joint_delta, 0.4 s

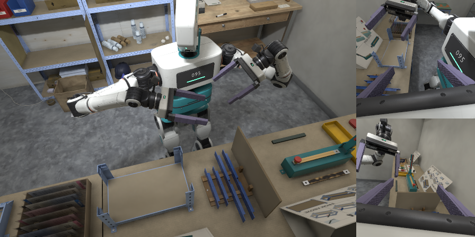R joints 90 81 -62 132 -55 35 -19, 406 -106 1260, 44 87 -23, 90 -43 9, 128. L joints 72 38 -27 118 -60 89 -1, 316 44 1229, -13 -81 -58, -99 4 16, 128. Torso joints 374. Base. Camera 877 -399 1835, -61 25 -75, 41 91 -4

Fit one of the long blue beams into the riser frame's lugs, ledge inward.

R517435488471309665732500 L502499500498500501500500 B500500500
